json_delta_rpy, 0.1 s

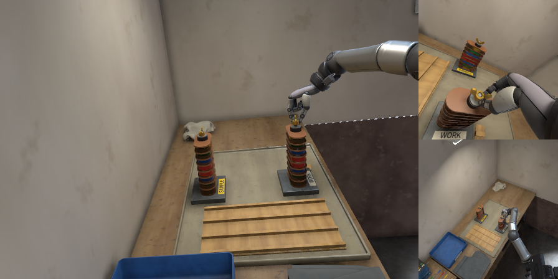R 299 -695 234, 26 10 -96, 55 -83 6, 0, tips 11 31 104, 13 50 106, 6 38 53, -8 36 47. Base. Camera 972 131 622, -38 -84 -38, -89 45 -11

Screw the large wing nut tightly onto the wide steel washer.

{"arm": {"position": {"x": -0.5, "y": 1.1, "z": 1.2}, "grip": 0.04, "thumb": {"thumb_x": 0.5, "thumb_y": -1.6, "thumb_z": 0.1}, "index": {"index_x": -0.1, "index_y": 1.5, "index_z": 0.2}}}
